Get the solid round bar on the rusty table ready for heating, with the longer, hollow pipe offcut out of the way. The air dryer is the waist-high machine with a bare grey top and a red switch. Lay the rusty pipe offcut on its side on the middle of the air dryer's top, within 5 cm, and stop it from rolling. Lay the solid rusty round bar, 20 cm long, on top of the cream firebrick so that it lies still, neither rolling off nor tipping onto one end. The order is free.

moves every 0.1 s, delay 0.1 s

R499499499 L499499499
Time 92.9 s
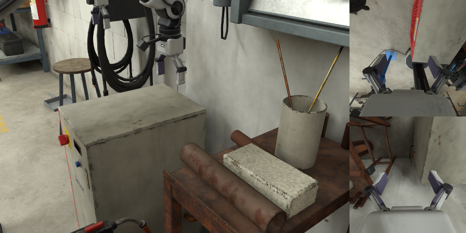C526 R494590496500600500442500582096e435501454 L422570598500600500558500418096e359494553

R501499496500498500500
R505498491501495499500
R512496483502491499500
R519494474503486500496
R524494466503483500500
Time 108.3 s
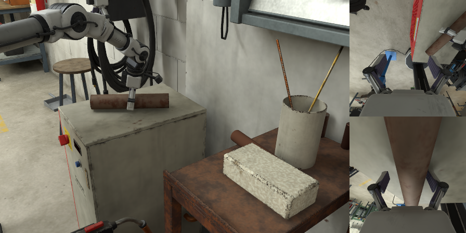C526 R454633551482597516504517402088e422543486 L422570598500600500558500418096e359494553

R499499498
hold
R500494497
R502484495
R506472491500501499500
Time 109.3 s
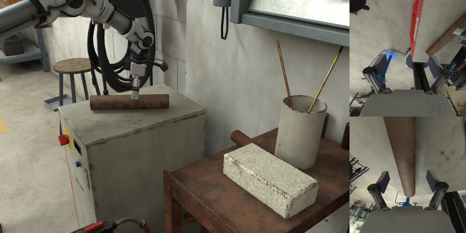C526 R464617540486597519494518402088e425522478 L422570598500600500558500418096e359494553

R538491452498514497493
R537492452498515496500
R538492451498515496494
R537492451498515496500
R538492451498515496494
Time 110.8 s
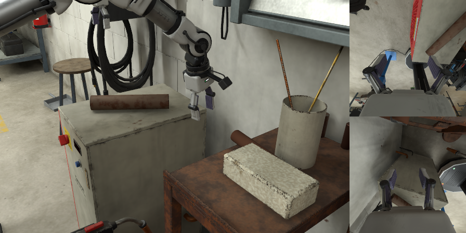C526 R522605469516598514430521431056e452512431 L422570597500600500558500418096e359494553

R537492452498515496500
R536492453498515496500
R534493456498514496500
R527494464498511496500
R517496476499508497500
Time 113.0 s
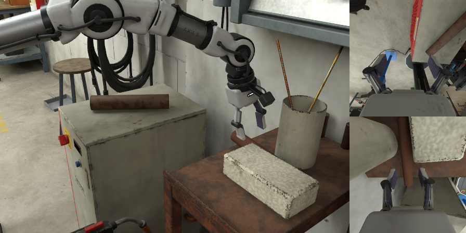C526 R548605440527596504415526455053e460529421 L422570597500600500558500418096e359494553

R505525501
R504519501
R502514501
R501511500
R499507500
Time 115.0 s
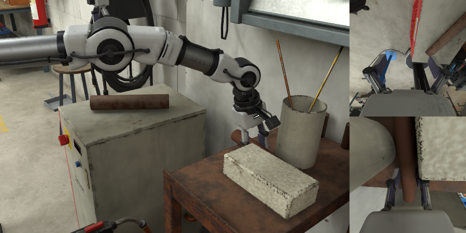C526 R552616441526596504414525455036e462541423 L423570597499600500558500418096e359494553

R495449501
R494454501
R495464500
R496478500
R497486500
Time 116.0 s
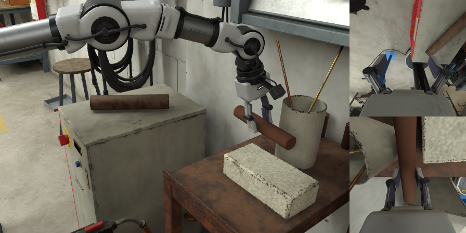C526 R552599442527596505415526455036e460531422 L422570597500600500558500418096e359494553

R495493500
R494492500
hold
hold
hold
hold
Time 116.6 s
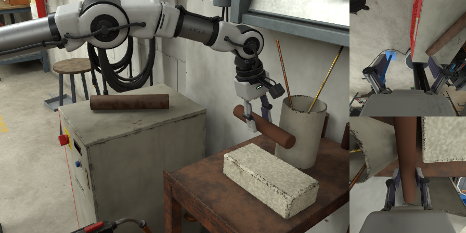C526 R552599442527596505415526455036e460530422 L422570597500600500558500418096e359494553

R494493491499499499500
R493492481499498499500
R493491468500497499500
R492490459500495499500
R492491454500495500500
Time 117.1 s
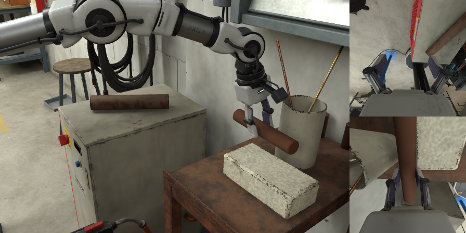C526 R551598430527596506417527451036e460524413 L422570597500600500558500418096e359494553

R492492456499495500500
R493494462499496499500
R493495468499497499500
R493497475
R494498481
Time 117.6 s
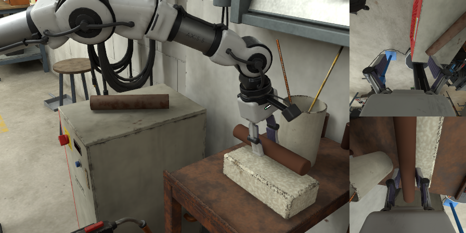C526 R549599412526596507420526445036e458522399 L422570597500600500558500418096e359494553

R496501489
R497502495
R496503499
R496501500
hold
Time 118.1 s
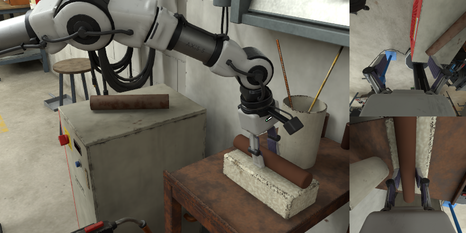C526 R549603409526596507420526445036e459524398 L422570597500600500558500418096e359494553

R496495500
hold
hold
R497500501500500500530
hold
hold
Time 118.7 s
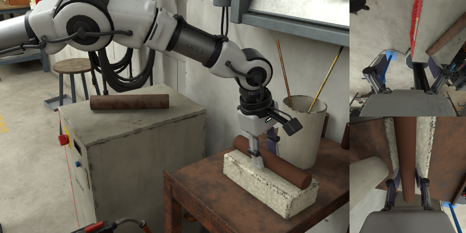C526 R549603409527596507420526446050e459524398 L422570597500600500558500418096e359494553

R498500500
hold
hold
R496494499
R493485499
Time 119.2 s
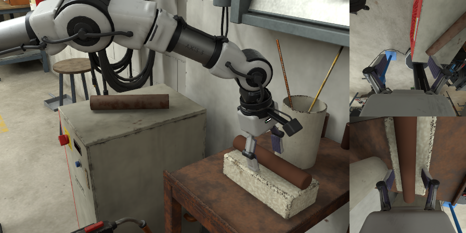C526 R549603409526596507420526445066e459524398 L422570597500600500558500418096e359494553

R490473498
R486462497
R480457497
R473457498
R468461499
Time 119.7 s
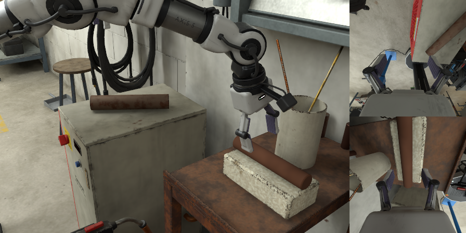C526 R541587408527596507421527445066e452510389 L422570597500600500558500418096e359494553

R466465499
R470472499
R478480500
R486489500
R493495500
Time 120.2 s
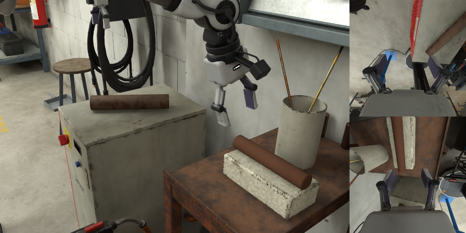C526 R530575408527596507421527445066e443499379 L422570597500600500558500418096e359495553

hold
hold
hold
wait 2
R499499501
R500500501
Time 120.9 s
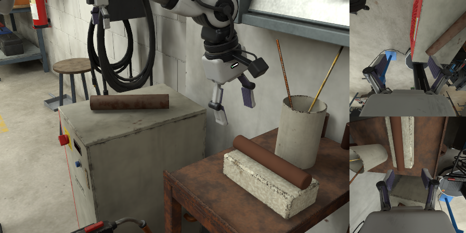C526 R529574408526596507420526446066e443499379 L422570597500600500558500418096e359495553

hold
hold
hold
hold
hold
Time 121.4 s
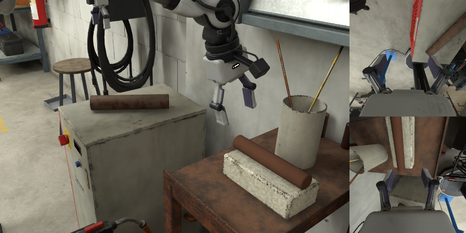C526 R530575408526596507420526445066e443500379 L422570597500600500558500418096e359495553

hold
hold
hold
hold
hold
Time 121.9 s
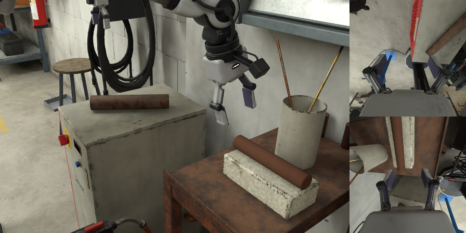C526 R530575408526596507420526446066e443500379 L422570597500600500558500418096e359495553

done
